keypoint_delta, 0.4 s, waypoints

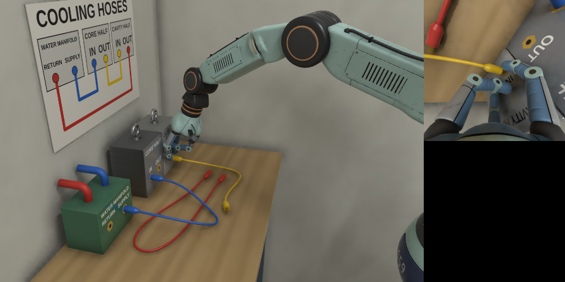R -106 503 1002, -31 95 9, -92 -32 24, 32, tips 0 23 116, 22 12 147, -21 12 146. Base. Camera 565, 0 41 91, 100 0 0

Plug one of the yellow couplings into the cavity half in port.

R511503496515502495505505498t500500500i500500500m499500500
